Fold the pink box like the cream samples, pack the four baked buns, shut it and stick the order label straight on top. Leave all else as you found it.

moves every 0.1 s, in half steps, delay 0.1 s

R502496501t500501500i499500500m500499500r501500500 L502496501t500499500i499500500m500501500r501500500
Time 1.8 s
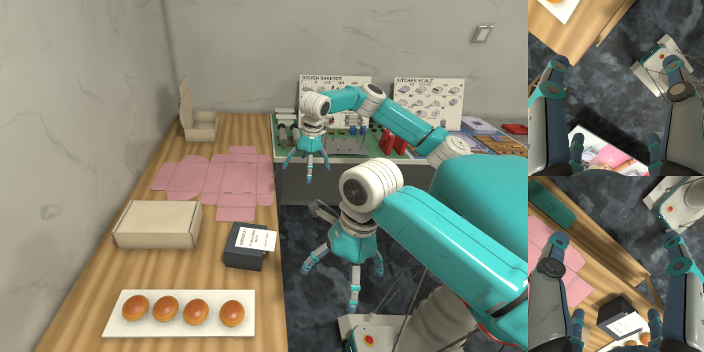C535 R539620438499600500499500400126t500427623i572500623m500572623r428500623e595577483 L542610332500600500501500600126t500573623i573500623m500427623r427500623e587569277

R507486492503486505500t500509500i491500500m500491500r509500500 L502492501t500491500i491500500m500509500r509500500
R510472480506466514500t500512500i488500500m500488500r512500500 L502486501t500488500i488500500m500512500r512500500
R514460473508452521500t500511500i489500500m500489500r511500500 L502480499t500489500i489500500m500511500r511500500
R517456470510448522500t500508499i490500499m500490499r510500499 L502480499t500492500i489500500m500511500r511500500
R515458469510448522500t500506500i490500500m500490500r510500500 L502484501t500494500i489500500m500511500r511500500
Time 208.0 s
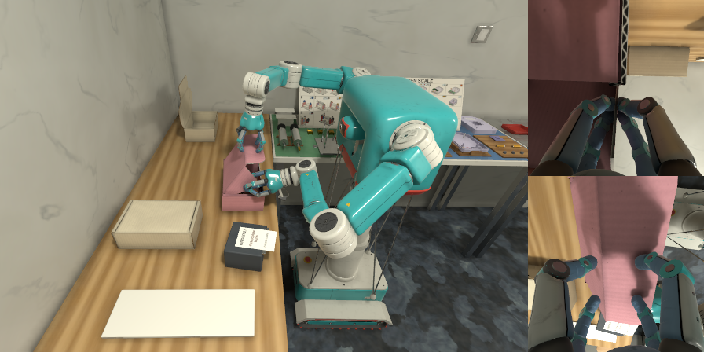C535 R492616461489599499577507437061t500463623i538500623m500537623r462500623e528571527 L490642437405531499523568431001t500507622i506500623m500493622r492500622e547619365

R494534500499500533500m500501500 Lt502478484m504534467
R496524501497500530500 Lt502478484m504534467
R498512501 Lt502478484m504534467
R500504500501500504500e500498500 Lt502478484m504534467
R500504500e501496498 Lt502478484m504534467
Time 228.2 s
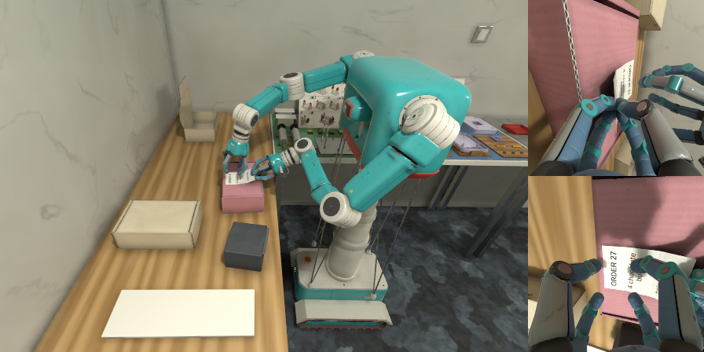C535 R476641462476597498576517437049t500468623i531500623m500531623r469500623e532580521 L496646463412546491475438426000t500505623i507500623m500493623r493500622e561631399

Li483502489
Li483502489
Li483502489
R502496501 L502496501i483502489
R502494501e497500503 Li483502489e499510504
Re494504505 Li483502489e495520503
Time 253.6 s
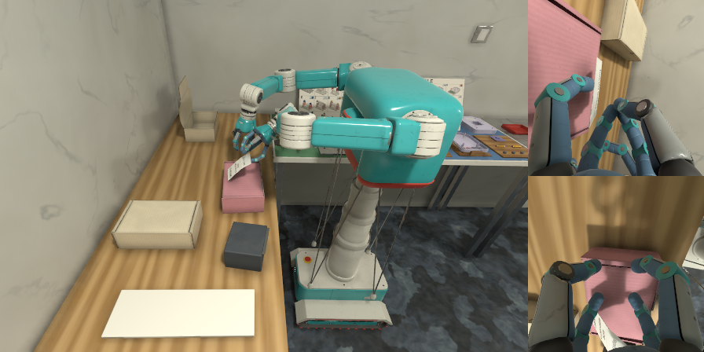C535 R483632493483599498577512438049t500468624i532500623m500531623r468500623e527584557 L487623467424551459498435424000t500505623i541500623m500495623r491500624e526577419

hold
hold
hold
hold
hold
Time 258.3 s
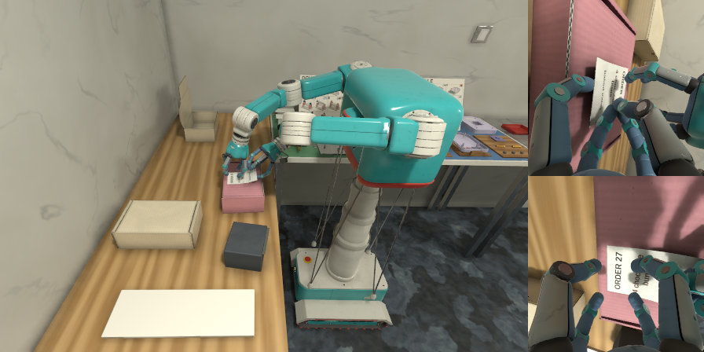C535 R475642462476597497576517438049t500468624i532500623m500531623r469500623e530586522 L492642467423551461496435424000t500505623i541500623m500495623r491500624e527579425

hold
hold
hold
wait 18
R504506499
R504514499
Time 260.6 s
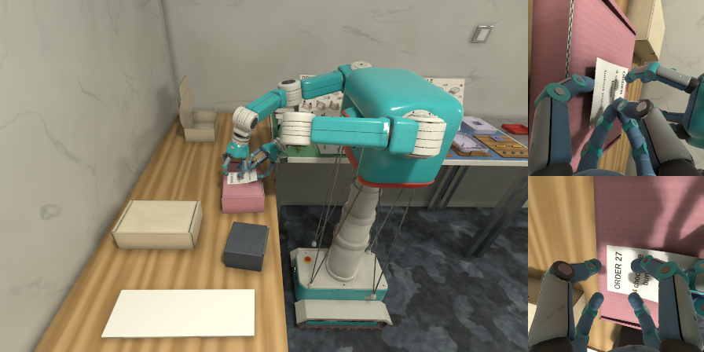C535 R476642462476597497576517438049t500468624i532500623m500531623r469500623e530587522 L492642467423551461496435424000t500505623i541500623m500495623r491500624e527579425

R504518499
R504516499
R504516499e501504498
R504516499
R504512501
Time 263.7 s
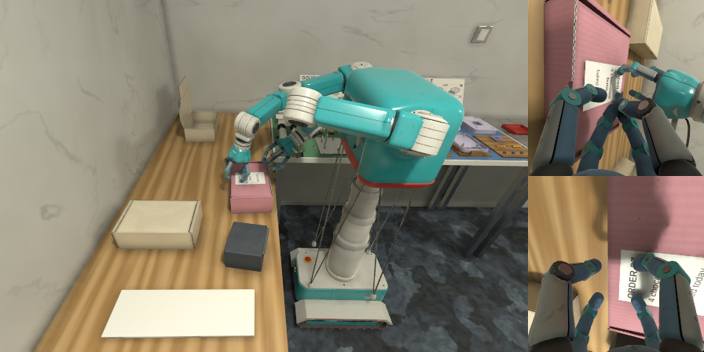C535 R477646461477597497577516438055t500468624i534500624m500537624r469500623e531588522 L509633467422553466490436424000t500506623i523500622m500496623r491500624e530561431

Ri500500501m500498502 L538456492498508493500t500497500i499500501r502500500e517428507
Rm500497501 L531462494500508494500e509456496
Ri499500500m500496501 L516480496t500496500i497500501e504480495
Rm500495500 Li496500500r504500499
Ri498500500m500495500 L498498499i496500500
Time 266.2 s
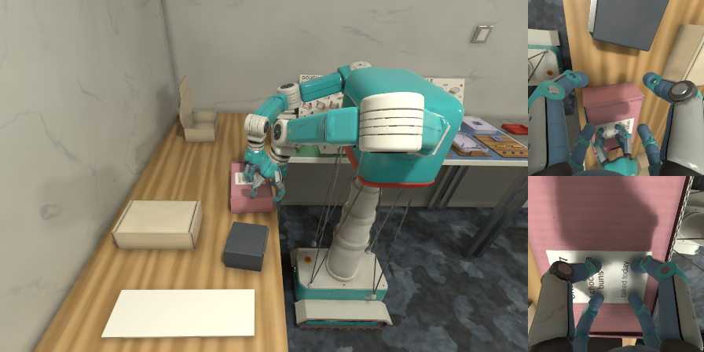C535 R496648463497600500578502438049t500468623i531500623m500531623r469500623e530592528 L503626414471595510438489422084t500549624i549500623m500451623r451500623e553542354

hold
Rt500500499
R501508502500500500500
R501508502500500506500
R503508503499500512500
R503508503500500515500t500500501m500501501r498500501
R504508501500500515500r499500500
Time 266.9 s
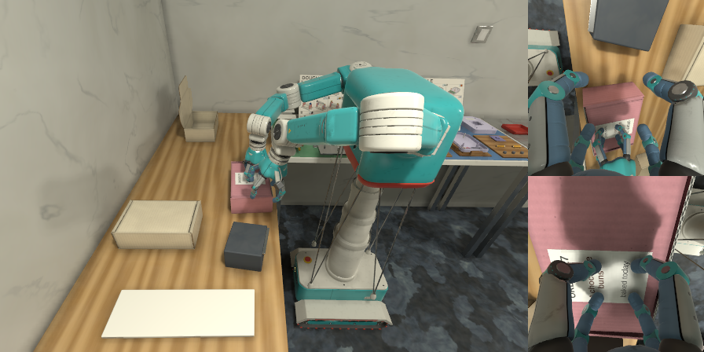C535 R496648463491600499578506438049t500468622i531500622m500531622r468500624e530592530 L504626414471595510438489422084t500549624i549500623m500451623r451500623e553542354

R501510502r500500499
hold
Rr501500500
Rm500502502
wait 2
R499486502i501500502m500503502
R499460504500500500500t500496500i505500502m500507502r496500500
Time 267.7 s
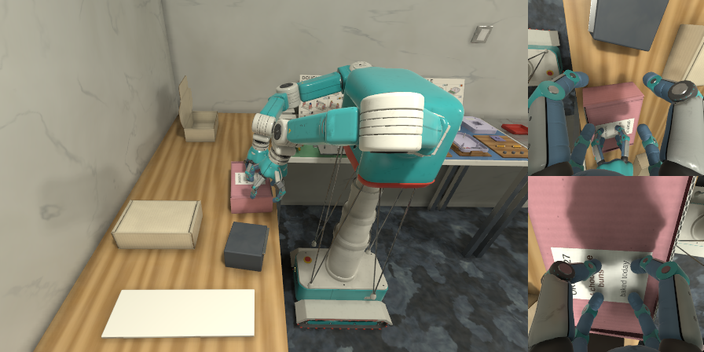C535 R497648463487599499578509438049t500469623i531500623m500531623r469500623e529592531 L504626414471595510438489422084t500549624i549500623m500451623r451500623e553542354

R500442515500500500500t500488500i513500501m500514501r488500500e489466516
R503444532t500483500i516500499m500516499r483500500
R502452559500500500500
R501462582
R501468596
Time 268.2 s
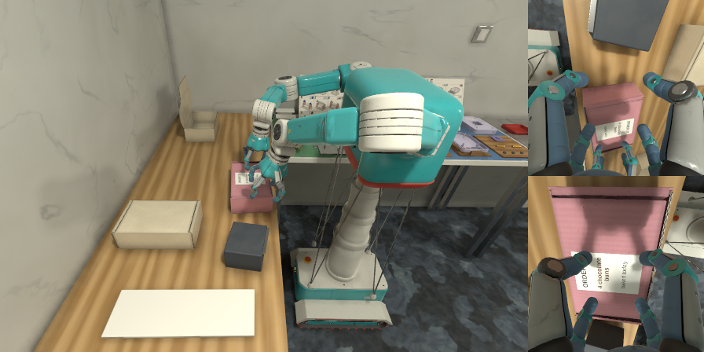C535 R496635472487599499578509438081t500452624i547500624m500547624r454500624e527586544 L503626414471595510438489422084t500549624i549500623m500451623r451500623e553542354

R502470601
R504468601
R503470603500500500500
R501470602r499500500
R502472594501500502500
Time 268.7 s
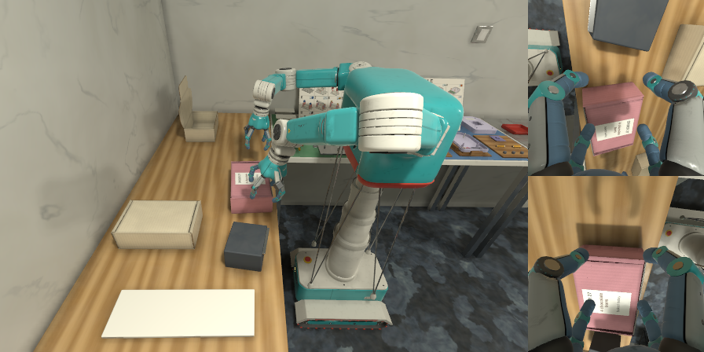C535 R496628499487599498577509437085t500451623i549500623m500549623r452500623e530583570 L503626414471595510438489422084t500549624i549500623m500451623r451500623e553542354

R502480559
R503492520500500500500
hold
hold
L502496501
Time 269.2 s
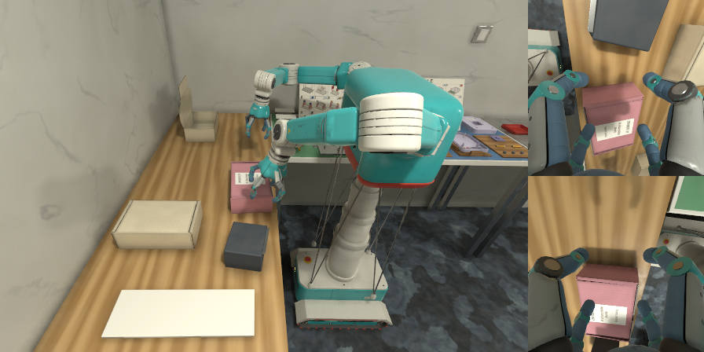C535 R496625510486599498577510438085t500451624i549500623m500549623r451500623e533582576 L503626414471595510438489422084t500549624i549500623m500451623r451500623e553542354

hold
hold
hold
hold
hold
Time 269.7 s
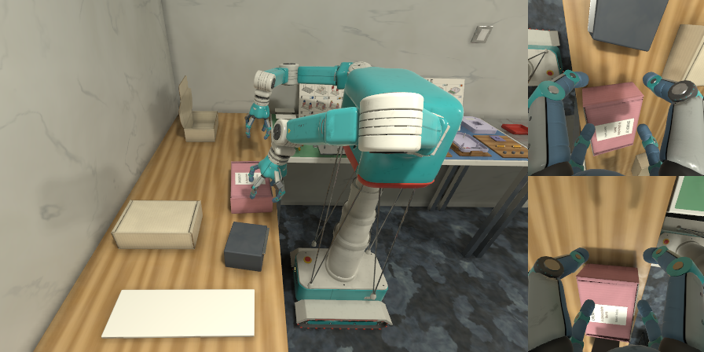C535 R496625510486599499577510437085t500451624i549500623m500549623r451500623e533582576 L503626414471595510438489422084t500549624i549500623m500451623r451500623e553542354

hold
hold
hold
hold
hold
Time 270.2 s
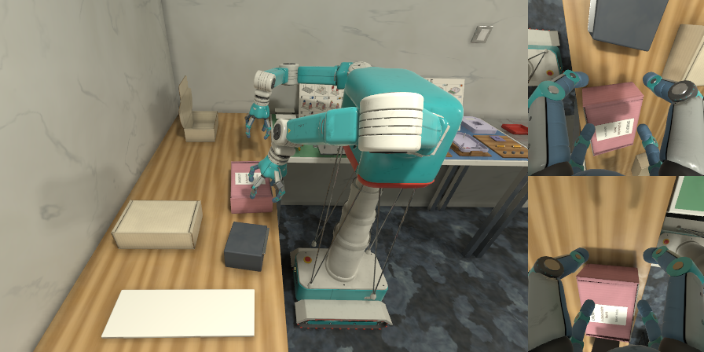C535 R496625510486599499577510437085t500451624i549500623m500549623r451500623e533582576 L503626414471595510438489422084t500549624i549500623m500451623r451500623e553542354

done
